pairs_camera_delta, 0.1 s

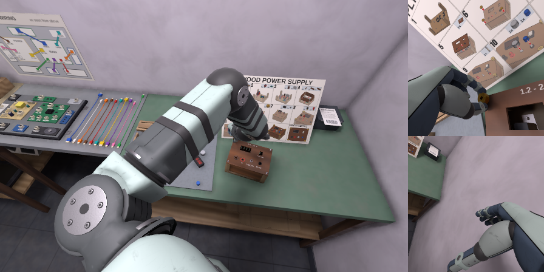R 520 277 55, 0 62 79, 69 -57 45, 81, tips 13 -10 103, 18 89 104, 3 90 105, -11 90 102. L 136 9 843, -2 59 81, 17 80 -58, 3, tips 7 -28 105, 20 -49 106, 6 -38 59, -9 -35 52. Base. Head 43 52. Camera 764, 0 -62 -79

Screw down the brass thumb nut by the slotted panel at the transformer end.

R: position x=+0 y=+0 z=+0 | L: position x=+0 y=+0 z=+1 grip=-3 thumb thumb_x=-4 thumb_y=-2 thumb_z=+0 index index_x=+4 index_y=+2 index_z=+0 middle middle_x=+0 middle_y=+0 middle_z=+0 ring ring_x=+0 ring_y=+0 ring_z=-1 | base forward=+0 left=+0 turn_left=+0.0
